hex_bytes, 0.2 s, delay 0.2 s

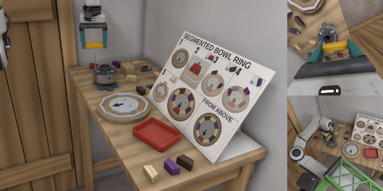R -186 341 1039, 0 100 0, -98 0 -18, 75. Base. Camera 527, 2 48 88, 100 -4 0

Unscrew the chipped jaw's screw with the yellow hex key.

8028087FF8077FE2C64F9800800800
